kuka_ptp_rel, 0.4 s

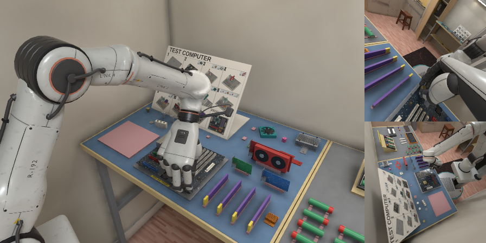R joints -10 27 95 -51 114 125, 517 8 48, 1 -1 -100, -86 -52 0, 6, tips 21 52 176, 33 79 177, 9 79 177, -14 58 82, -30 58 74. Torso joints 406. Base. Camera 165 -453 667, 49 67 -56, 79 -61 -4

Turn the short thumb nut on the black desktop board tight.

PTP_REL {A1 10.09, A2 3.12, A3 -4.74, A4 18.86, A5 3.58, A6 27.73}
GRIP(0.0)
SET_ring({ring_x 0.3, ring_y 1.8, ring_z -1.9})
SET_little({little_x -0.5, little_y 0.5, little_z -1.6})
